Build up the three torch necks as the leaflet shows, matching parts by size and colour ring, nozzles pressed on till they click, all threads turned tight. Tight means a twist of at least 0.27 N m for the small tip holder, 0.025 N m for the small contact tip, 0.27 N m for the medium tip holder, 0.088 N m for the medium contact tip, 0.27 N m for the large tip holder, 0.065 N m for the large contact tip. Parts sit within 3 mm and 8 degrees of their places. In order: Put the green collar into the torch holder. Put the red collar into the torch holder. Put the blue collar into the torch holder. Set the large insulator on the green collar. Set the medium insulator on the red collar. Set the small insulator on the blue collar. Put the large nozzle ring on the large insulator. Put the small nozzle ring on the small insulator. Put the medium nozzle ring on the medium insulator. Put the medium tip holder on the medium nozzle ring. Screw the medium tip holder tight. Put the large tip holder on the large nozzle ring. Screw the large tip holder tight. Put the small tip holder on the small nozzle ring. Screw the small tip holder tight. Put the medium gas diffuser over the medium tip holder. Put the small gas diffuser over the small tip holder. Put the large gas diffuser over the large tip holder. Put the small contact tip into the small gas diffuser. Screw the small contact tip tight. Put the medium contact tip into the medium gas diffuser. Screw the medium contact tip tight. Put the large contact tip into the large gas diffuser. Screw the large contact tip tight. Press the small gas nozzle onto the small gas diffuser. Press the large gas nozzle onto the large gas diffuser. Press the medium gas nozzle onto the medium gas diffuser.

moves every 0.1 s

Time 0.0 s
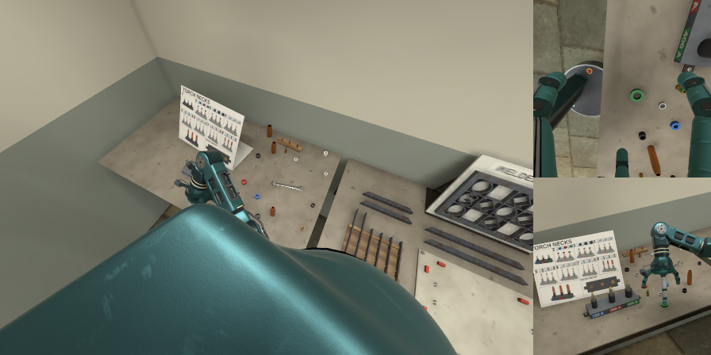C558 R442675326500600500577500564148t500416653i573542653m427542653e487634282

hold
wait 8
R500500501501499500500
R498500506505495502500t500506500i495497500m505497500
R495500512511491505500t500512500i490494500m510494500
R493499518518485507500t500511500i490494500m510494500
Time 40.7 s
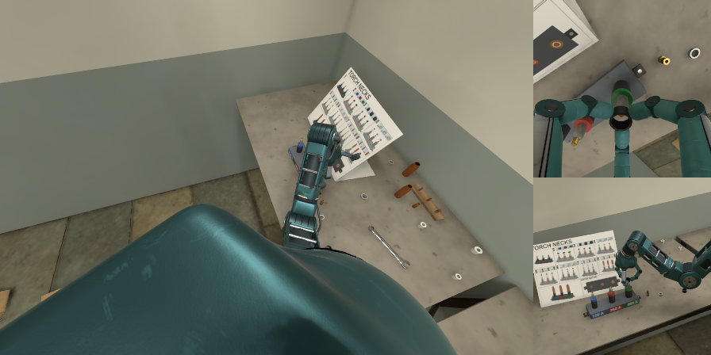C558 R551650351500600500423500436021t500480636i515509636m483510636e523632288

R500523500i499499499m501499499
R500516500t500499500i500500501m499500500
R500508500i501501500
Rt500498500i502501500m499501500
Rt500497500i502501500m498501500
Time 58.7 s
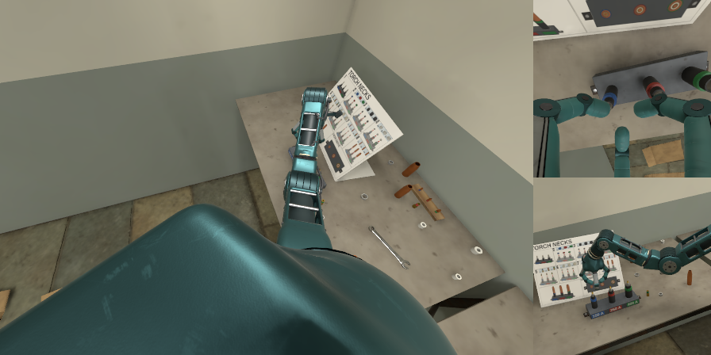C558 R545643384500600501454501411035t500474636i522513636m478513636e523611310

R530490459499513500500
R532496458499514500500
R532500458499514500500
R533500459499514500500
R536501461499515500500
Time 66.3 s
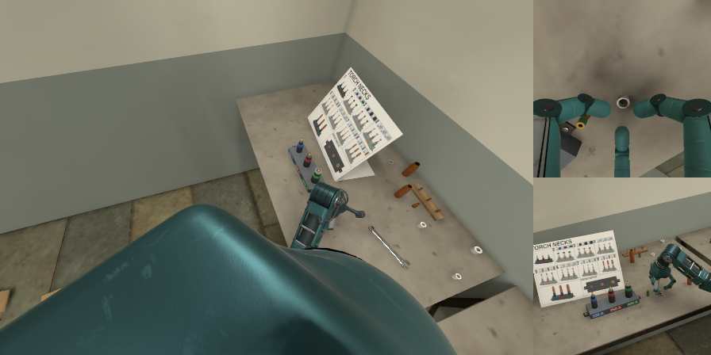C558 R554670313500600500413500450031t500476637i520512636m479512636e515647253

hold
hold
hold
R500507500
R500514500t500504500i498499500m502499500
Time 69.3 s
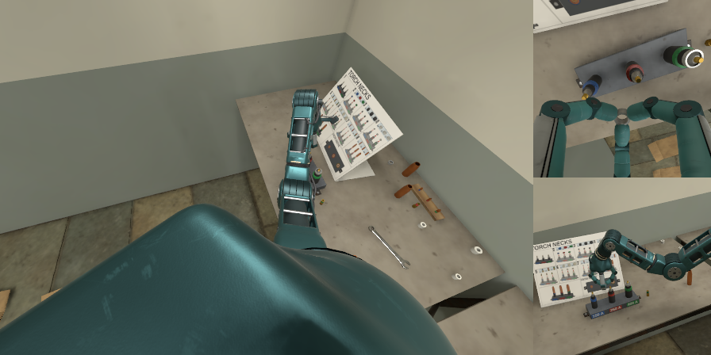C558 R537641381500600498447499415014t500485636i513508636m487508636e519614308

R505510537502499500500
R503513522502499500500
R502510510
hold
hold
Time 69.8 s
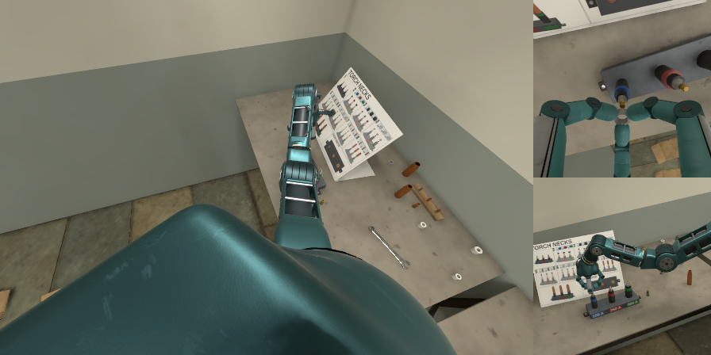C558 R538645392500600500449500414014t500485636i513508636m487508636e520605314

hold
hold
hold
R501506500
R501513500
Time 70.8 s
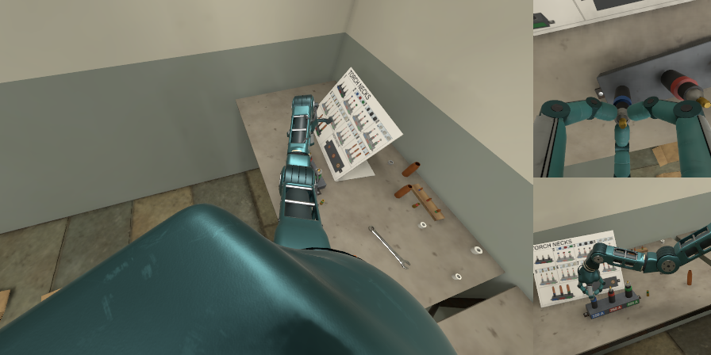C558 R539654392500600500449500414015t500484637i514508636m486508636e520608312

Rt500498499i502501499m498501499
Rt500497500i502501500m498501500
Rt500494500i504503500m496503500
hold
Rt500497500
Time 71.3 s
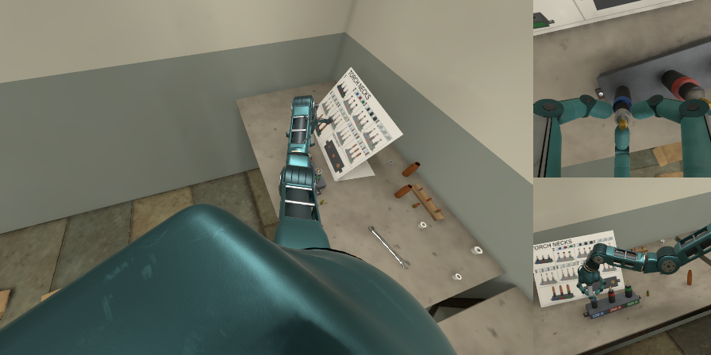C558 R539655392500600500449500414027t500478636i518511636m482511636e520608312

R500499500
R500493500
R500486500
R500482500
R500484499
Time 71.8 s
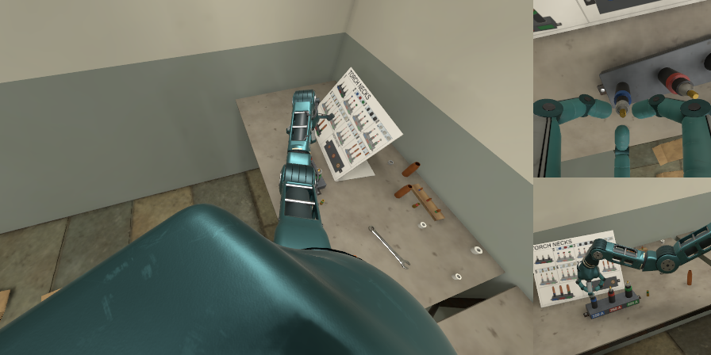C558 R539649392500600500449500414028t500477636i519511636m481511636e520607313

R500491500
R500497500
hold
hold
Ri500500501m499500501
Rt500506504i499499505m501499505
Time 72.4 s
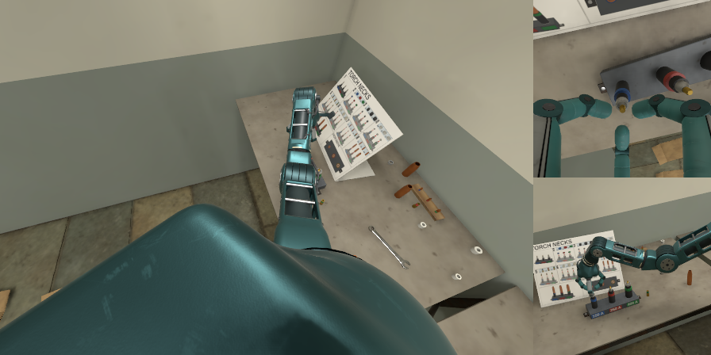C558 R539648392500600500449500414028t500478636i519511637m481511637e520606313

Rt500525509i497498516m503498516
Rt500542506i498499522m502499522
Rt500549494i500500519m500500519
Ri496498508m504498508
Rt500528485m505497502
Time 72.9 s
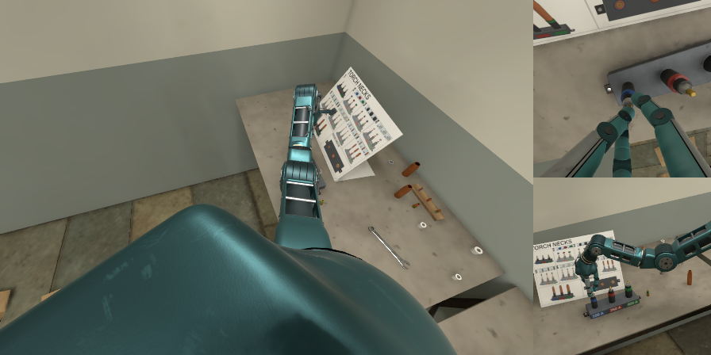C559 R539645394501600503449503414020t500511652i519511661m481511661e520605313

Rt500519488i495497500
Rt500513492i496498497m504498497
Rt500505496i495497485m506497485
Rt500494500i497498466m504498466
Rt500491500i504502457m496502457
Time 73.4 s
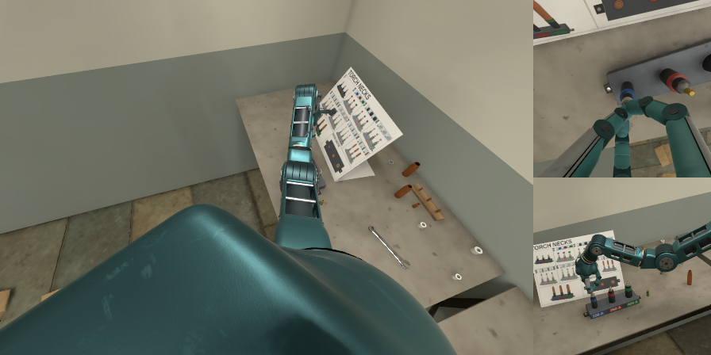C558 R540645394501600502449502414005t500505654i512507640m488507641e520605314

Ri504502465m496503465
R497510495t500498499i505503485m495503485
Rt500499499i504502497m496503497
Rt500500499i502501497m498501497
R499508496499500500500t500501499
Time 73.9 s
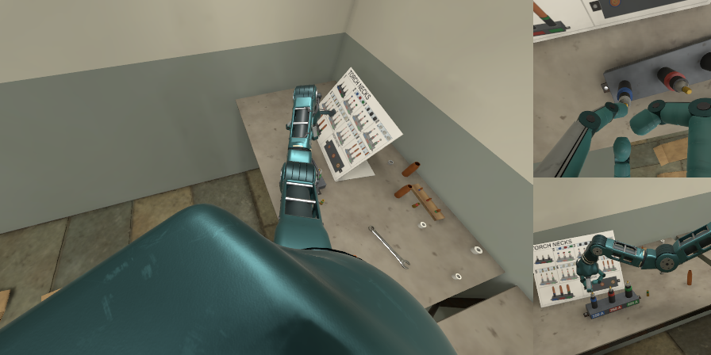C558 R539646393501600502449502414010t500499652i517510614m483510614e520606314

R502502490501501500500t500501500
R506496482503502500500t500501500
R513495470506503499500
R518494460510504499500
R522497453512505498500
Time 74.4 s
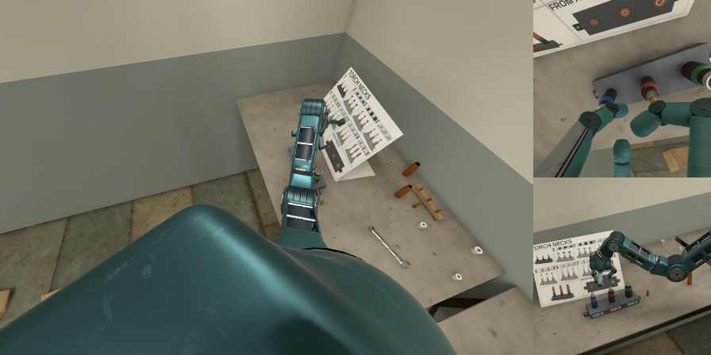C558 R545643379503599515444514418010t500500652i517510612m483510612e522620303

R523500451513505497500
R524502450514505497500
R524504450514505497500
R523504451513505497500
R522504453512505496500
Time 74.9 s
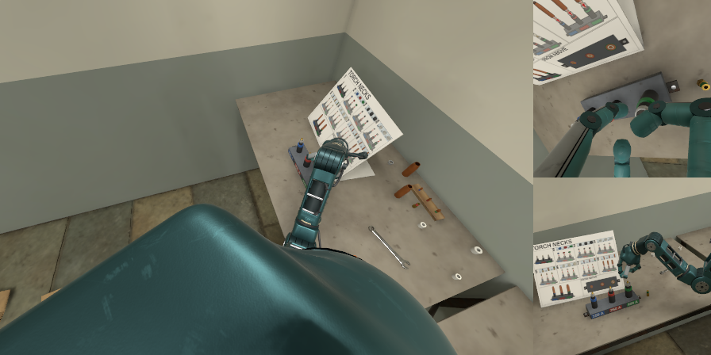C558 R558644354511591539439537430010t500500652i517510612m483510612e522640275

R518504462510504497500
R512503474507503498500
R507502487
R502501496501500499500
hold
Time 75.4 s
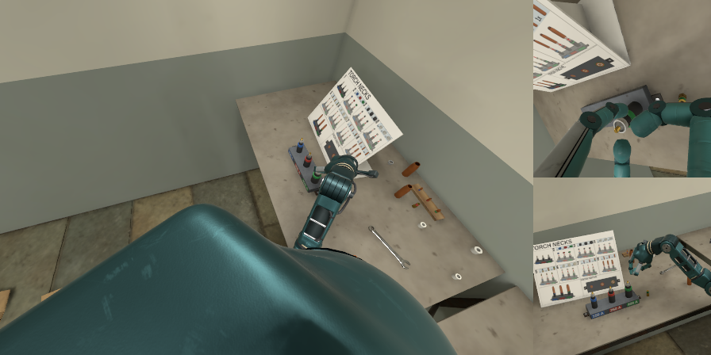C558 R562645344515587547438546436010t500500652i517510612m483510612e519645260

hold
B502500497
B511500485
B523499467
R504502502 B534499452
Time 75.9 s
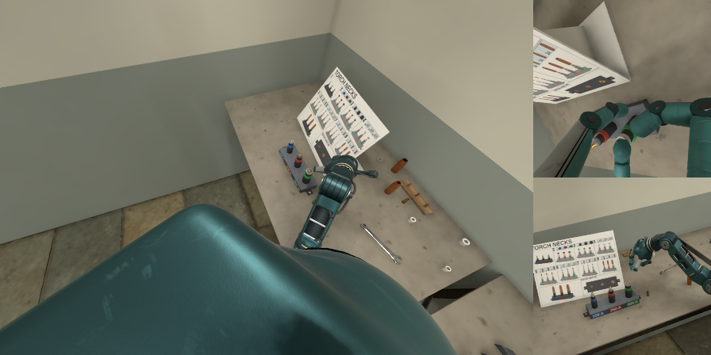C558 R563644344516587547438546436010t500500652i517510612m483510612e521645261

B541498446
R504502501500501501500 B542498444
B536499451
B525499465
B512500482
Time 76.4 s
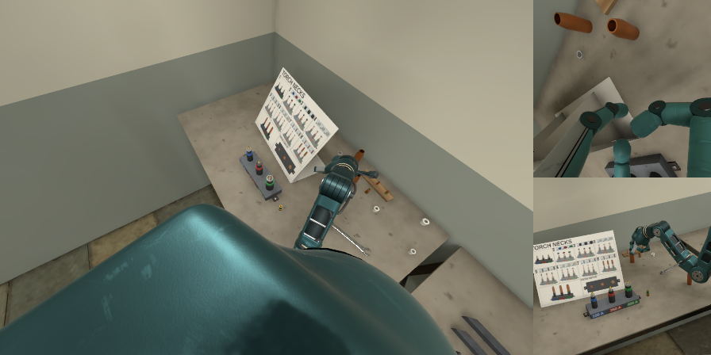C559 R562645344515587547437545437010t500500652i517510612m483510612e517645259

R496498498
R496498499500500499500
hold
hold
hold
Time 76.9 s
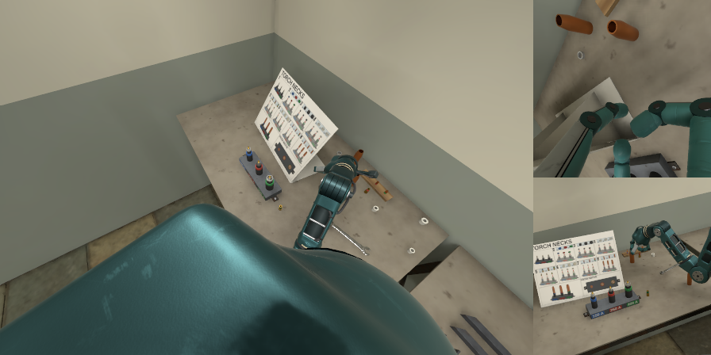C558 R563645344516587547437545437010t500500652i517510612m483510612e519645260

hold
R499500500
hold
hold
R503496505
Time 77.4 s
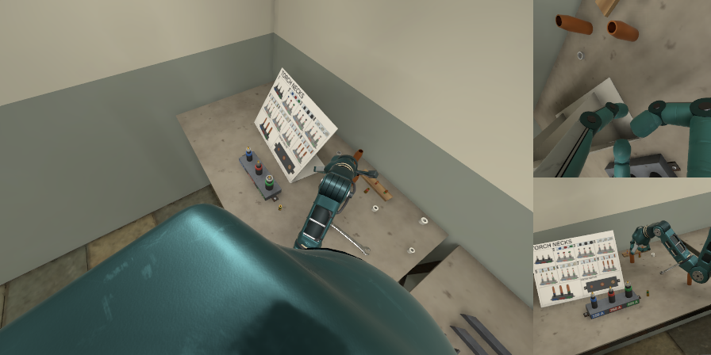C558 R563645344516587547438546437010t500500652i517510612m483510612e519645260

R507494512
R512504522
R516519531
R518526537501500500500
R520527539
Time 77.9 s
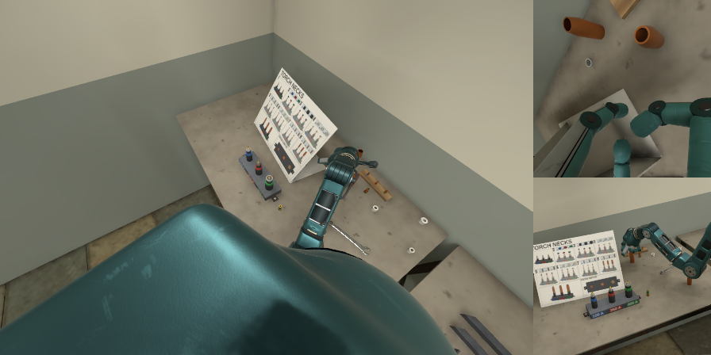C558 R569650357515587547437545436010t500500652i517510612m483510612e523642268

R522523541
R523518543501500499500
R523513545
R523510546
R523510545
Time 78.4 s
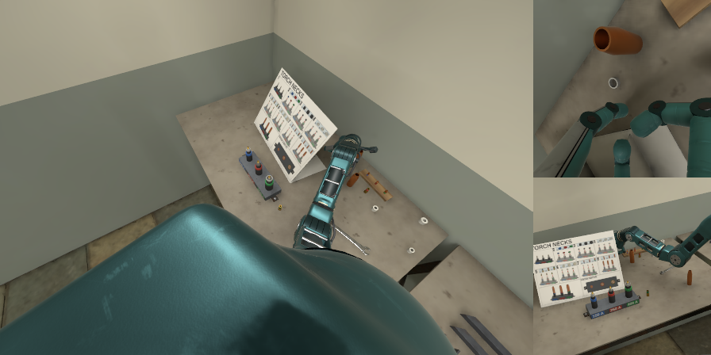C558 R583660383515587547438545436010t500500652i517510612m483510612e532632285

R521513542
R515516529
R508516515
R503510505
R501503501
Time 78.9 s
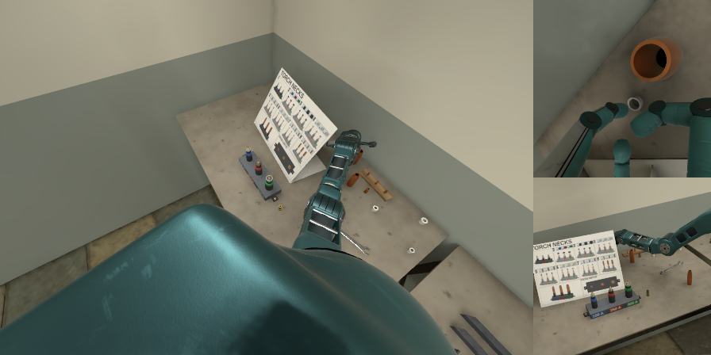C558 R588667394516587547438546437010t500500652i517510612m483510612e538620297

R500500500501500500500
hold
hold
R499507498
R498513496
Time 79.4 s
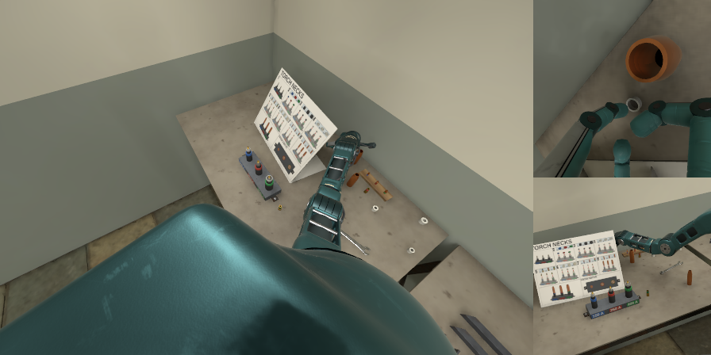C558 R588668394516586548438546437010t500500652i517510612m483510612e538621296

R498514496500499499500
R499509499
R500507500500500500500
R499506499
R496504492498500501500
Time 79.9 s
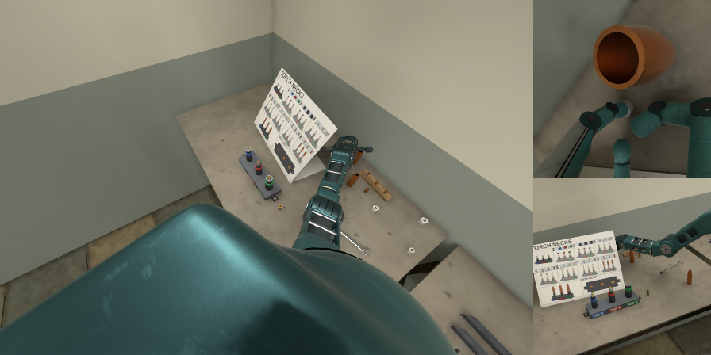C558 R587674392516586548438546436010t500500652i517510612m483510612e538622296

R493501485496500501500
R490500479495500501500
R489500477495500502500
R488500477494500502500
R489500478494500502500
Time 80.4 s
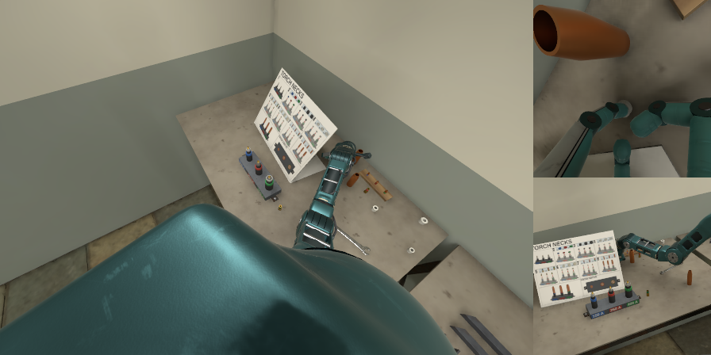C558 R582674382513590541437539433010t500500652i517510612m483510612e533630288

R489500478494500502500
R489500477494500502500t500500501
R488500477494500502500
R488500477494500502500
R489501477494500502500
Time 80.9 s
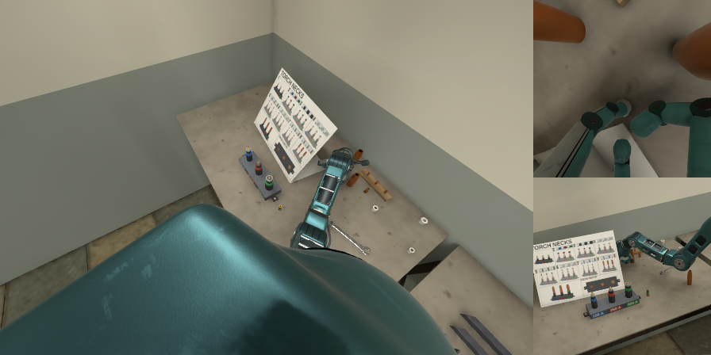C558 R576674369510595531436530429010t500499653i517510612m483510612e529635281

R489501477495500502500t500501499
R489501477
R489501477497500501500
R489501477
R488501477498500501500
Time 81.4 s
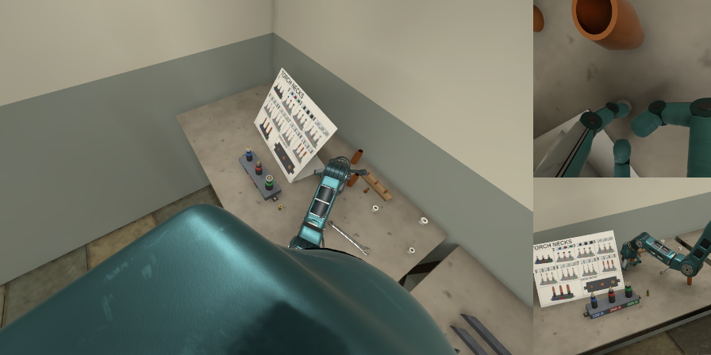C558 R570674356509596525435525428010t500500653i517510612m483510612e525640272

R488501476498500501500
R489501477497500501500
R489501477
R489501477498500501500
R490501479498500501500
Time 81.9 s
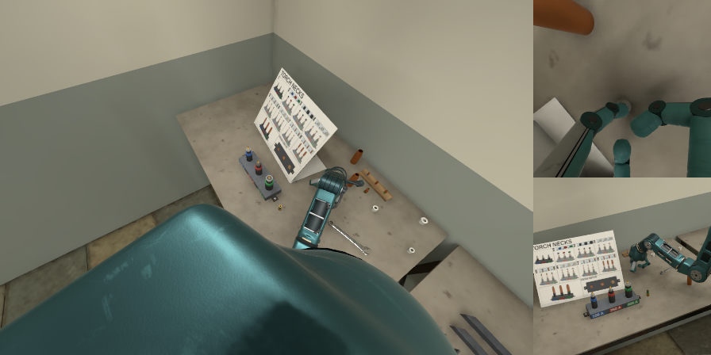C558 R563674342507597522435521427010t500500653i517510612m483510612e520644262

R492500482498500501500t500500499
R495495490
R499488497
R500485501t500500501
R500486501
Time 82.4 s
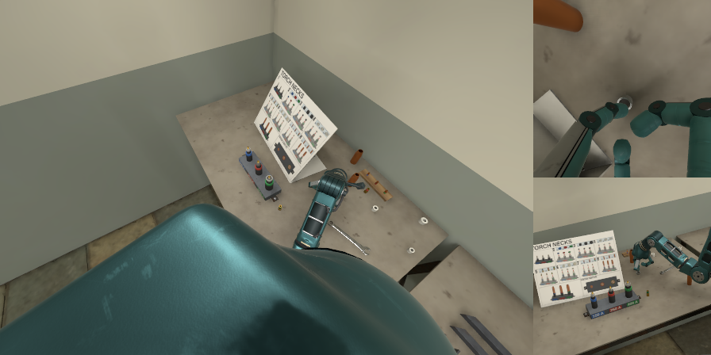C558 R561670338507598521435520427010t500500652i517510612m483510612e519645260

R500491500
hold
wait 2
Rt500496501i501501504m499501504
Rt500475507i509505522m491505522
Rt500446507i530517538m470517538
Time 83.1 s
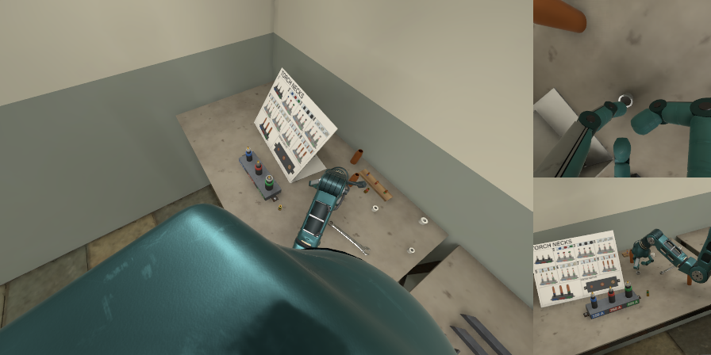C558 R561668338507598521435520427017t500493655i519511619m481511619e519645261

Rt500429500i544525535m456525535
Rt500446495i546527518m454527518
Rt500466492m471517503
Ri514508498m486508498
hold
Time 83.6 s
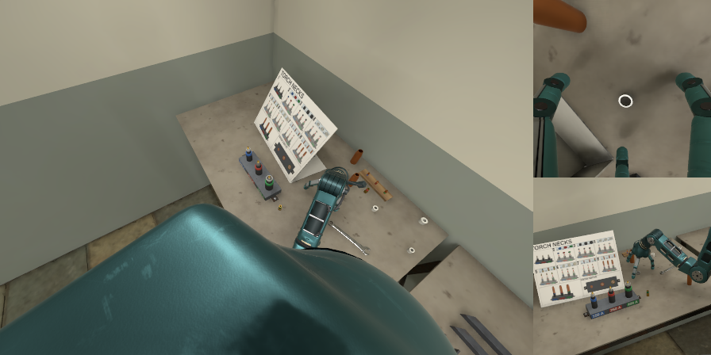C558 R561668338507598521435520427148t500418654i572541653m429541653e519645261

hold
R500501501498503501500t500506500i496497500m505497500
R501503501496505501500t500512500i490494500m510494500
R501503501495506501500t500512500i490494500m510494500
R500503501495506502500t500509499i490494499m509495499
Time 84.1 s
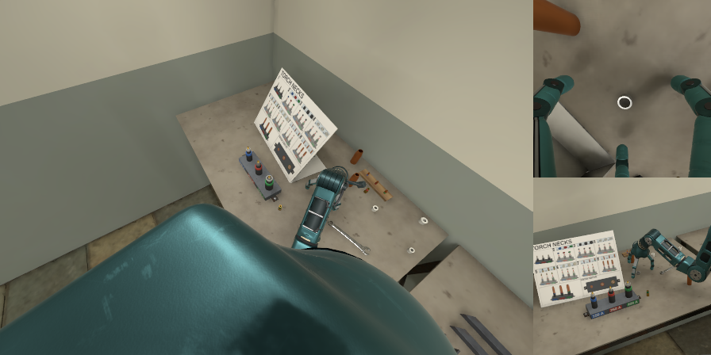C558 R561669339506599515430516430130t500427653i564537653m436537653e520644264

R500503501495506502500t500505500i490494500m509495500
R500504501495506502500t500504500i490494500m510494500
R500504500495506502500t500505500i489494500m511494500
R500503501496506502500t500507500i490494500m510494500
R500504501496506502500t500508500i490494500m510494500
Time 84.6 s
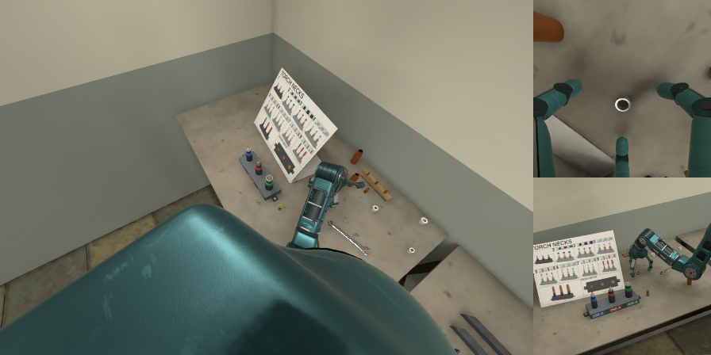C558 R561671339504600506422507438101t500436653i549528652m451528652e521642269

R500504501496506502500t500509500i489494500m510494500
R501504501496505502500t500509499i490494495m510494496
R500504500497504502500t500509500i490494491m510494492
R500502500498503501500t500508500i490494486m510494488
R500500500t500511498i490494489m511494488
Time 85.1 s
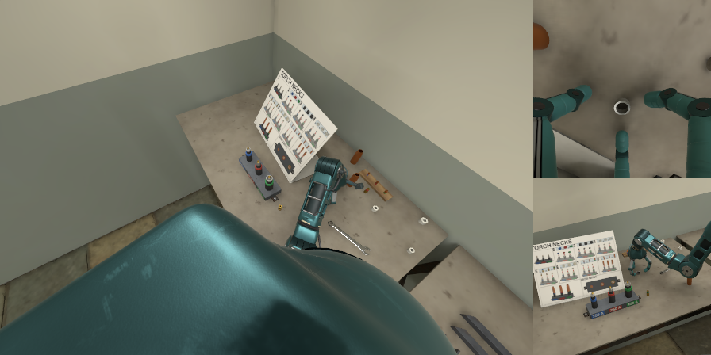C558 R561673339501600500417500444067t500450653i532518644m467519645e523640273

Rt500512493i491495493m510494492
Rt500512489i497498497m503498496
Rt500512487i497498499m502499499
Rt500511490m502499499
Rt500508495i498499500
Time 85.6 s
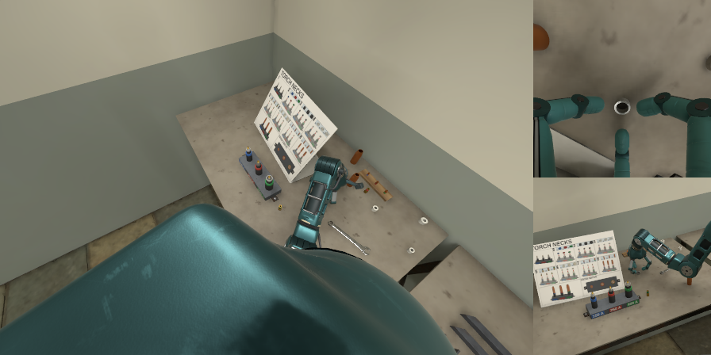C558 R561672339501600500417500445043t500467640i524514637m475514637e523640273

R500506500t500499503i498499499m503498499
R500513499500499501500t500493504i499500500m501500500
R500514499t500499499i496498500m504498500
R500511500t500503496m504498500
R500507500t500505497i496498500m504498500
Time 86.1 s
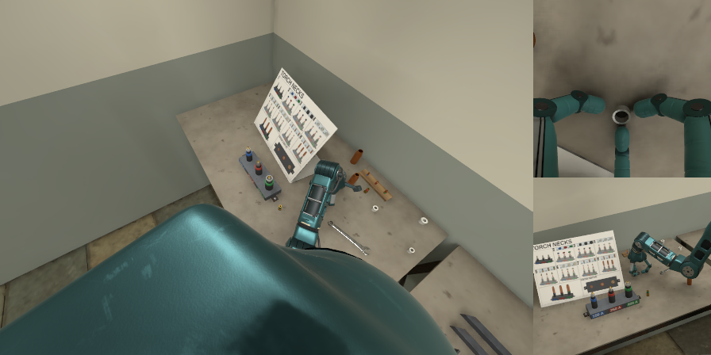C558 R561678339500600500417499444035t500470638i520512636m480512636e522641272

Rt500504499i496498500m504498500
Rt500506500i496498500m504498500
Ri496498500m504498500
Rt500505500i496498500m504498500
Rt500504500i496498500m504498500
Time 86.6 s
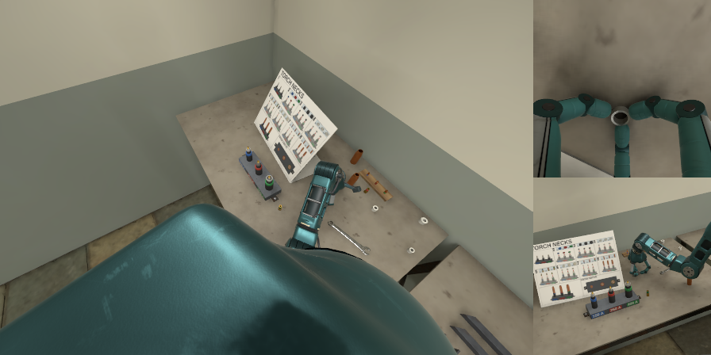C558 R561678339500600500417500444023t500477636i516509636m484509636e522641271

Rt500504500i496498500m504498500
Rt500500499i499500500m501500500
Rt500502499i497498498m503498498
Rt500503498i496498497m504498497
Rt500504498i495497497m505497497
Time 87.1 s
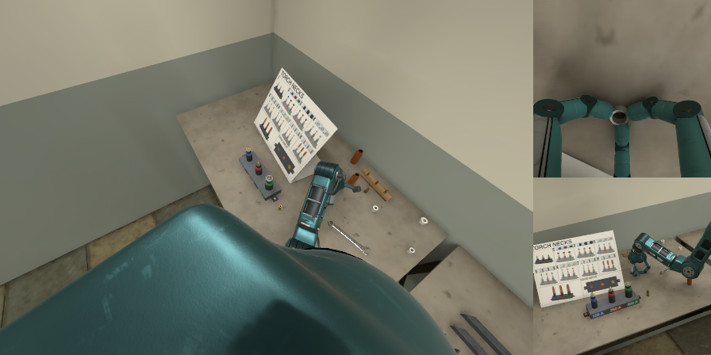C558 R561678339500600500417500444018t500479636i513508636m487508636e522641271

hold
R500493500
R499483500
R493470501500498500500
R485459500500496500500
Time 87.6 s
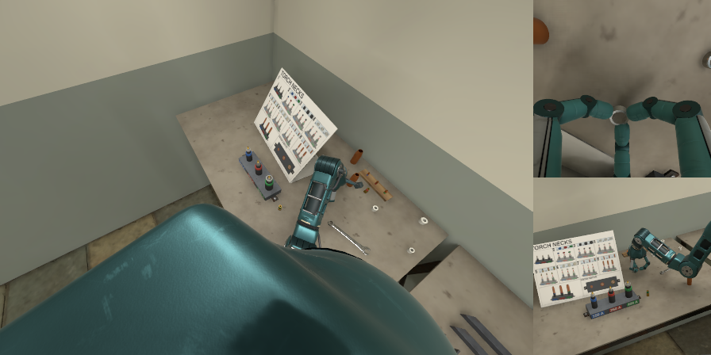C558 R560671339500600500418500443017t500479636i513508636m487508636e522640273

R473459499500492500500
R461466499500488500500
R453473501500486500500
R449479502499485501500
R448483505499485501500
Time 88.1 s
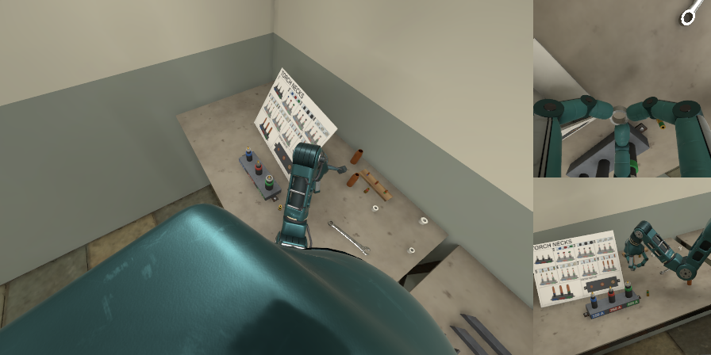C558 R536653339500600500434500425017t500479636i513508636m487507636e517639277

R449485510499485501500
R450485516499485501500
R451485520500485501500
R453486524500486501500
R455487527500486501500
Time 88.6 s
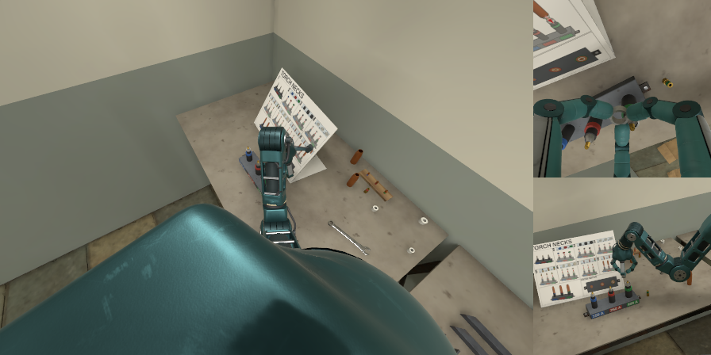C558 R510645349500600499457500410017t500479636i513508636m487507636e507635286

R456489529500486501500
R457493528500487500500
R466501522501490500500
R478509514501494501500
R490509507501497501500
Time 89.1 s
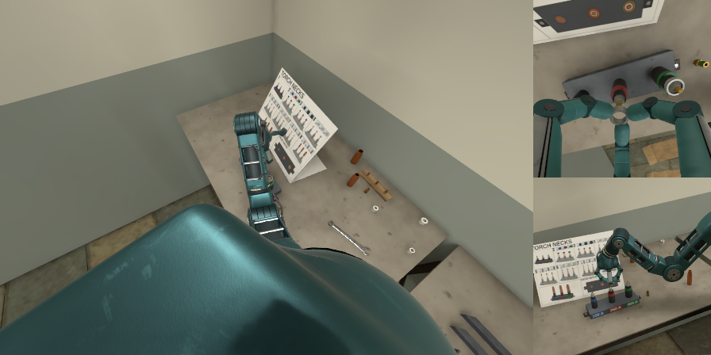C558 R493645361500600499474499403017t500479636i513508636m487507636e499628294

R498504502
hold
hold
R500506499499500500500
R500513498
